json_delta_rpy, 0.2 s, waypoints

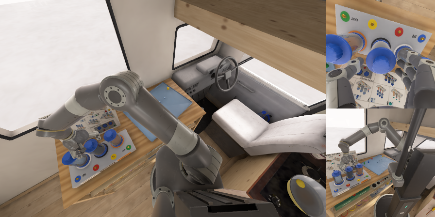R 215 608 194, 0 0 -100, -68 73 0, 95, tips 0 -60 176, 30 57 178, 0 58 178, -30 58 178. Base. Camera 11 154 897, 55 -2 -84, -5 -100 0

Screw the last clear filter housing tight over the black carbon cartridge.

{"arm": {"position": {"x": -0.6, "y": 0.1, "z": 0.1}, "rotation": {"roll": -0.3, "pitch": 0.1, "yaw": 24.5}, "index": {"index_x": 0.0, "index_y": 0.0, "index_z": -0.2}, "middle": {"middle_x": 0.0, "middle_y": -0.4, "middle_z": 0.0}, "ring": {"ring_x": 0.0, "ring_y": 0.7, "ring_z": -0.1}}}
